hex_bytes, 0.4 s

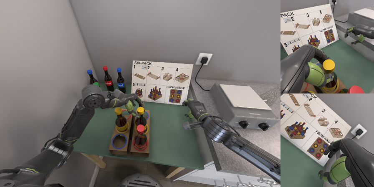R 266 492 357, -1 88 47, -1 -47 88, 44, tips 15 17 124, 24 76 125, 6 76 125, -10 40 66, -22 39 60. L -1 405 279, 52 81 -25, -44 0 -90, 19, tips 15 -30 124, 23 -64 125, 6 -65 125, -10 -43 56, -22 -42 51. Base. Head 6 45. Camera 626, 0 71 71, 100 0 0

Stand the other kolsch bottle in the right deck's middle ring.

8008008008008008008B98008008008008008008008008008008008008008008007B780186B800800800F477F180280E800800800800800800800800800800800800800800800800800
